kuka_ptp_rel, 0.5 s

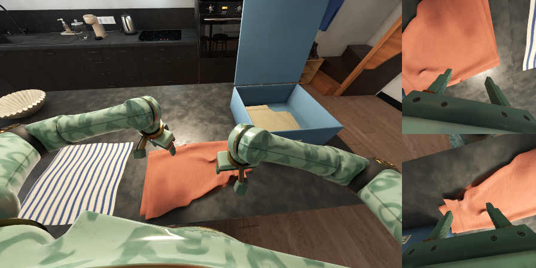R joints 62 24 -78 125 102 -128 122, 333 -52 133, 16 4 -99, -27 96 0, 76. L joints 59 51 -67 128 102 -118 92, 374 206 143, 15 0 -99, 31 95 5, 76. Torso joints 455. Base. Head 10 50. Camera 108 13 578, 63 11 -77, 17 -99 0

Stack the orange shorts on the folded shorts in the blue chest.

R: PTP_REL {A1 -0.72, A2 -3.13, A3 -1.12, A4 -1.95, A5 1.07, A6 -0.80, A7 2.12}
L: PTP_REL {A1 -0.61, A2 -3.81, A3 3.25, A4 -7.46, A5 6.78, A6 -4.04, A7 -33.06}
